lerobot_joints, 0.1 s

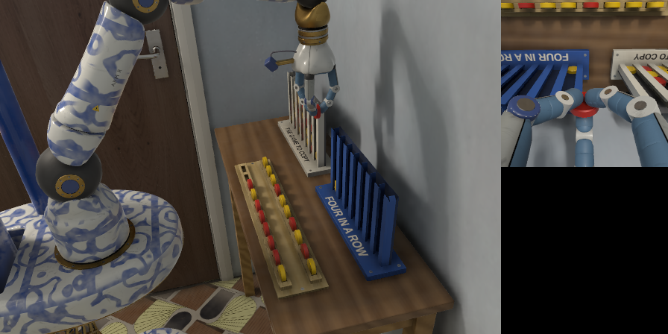R joints -9 28 6 76 -3 75 -45, 562 113 995, 1 0 -100, 50 86 1, 8, tips 0 -10 145, 9 5 145, -13 7 146. Torso joints 450. Base. Camera 287 -728 1425, 12 83 -54, 98 -20 -9
{"j1.pos": -8.9, "j2.pos": 28.2, "j3.pos": 5.6, "j4.pos": 76.2, "j5.pos": -2.6, "j6.pos": 75.3, "j7.pos": -45.2, "grip.pos": 5, "thumb_x.pos": 0.0, "thumb_y.pos": -10.3, "thumb_z.pos": 145.3, "index_x.pos": 8.7, "index_y.pos": 4.5, "index_z.pos": 144.7, "middle_x.pos": -13.3, "middle_y.pos": 7.5, "middle_z.pos": 146.4, "t1.pos": 450.5, "forward.pos": 0.0, "left.pos": 0.0, "turn_left.pos": 0.0}

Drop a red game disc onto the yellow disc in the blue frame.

{"j1.pos": -6.8, "j2.pos": 33.7, "j3.pos": 5.0, "j4.pos": 68.4, "j5.pos": -2.9, "j6.pos": 77.3, "j7.pos": -48.1, "grip.pos": 0, "thumb_x.pos": 0.0, "thumb_y.pos": -6.3, "thumb_z.pos": 143.3, "index_x.pos": 4.7, "index_y.pos": 2.5, "index_z.pos": 141.7, "middle_x.pos": -4.3, "middle_y.pos": 2.5, "middle_z.pos": 141.4, "t1.pos": 450.5, "forward.pos": 0.1, "left.pos": 0.0, "turn_left.pos": 0.0}
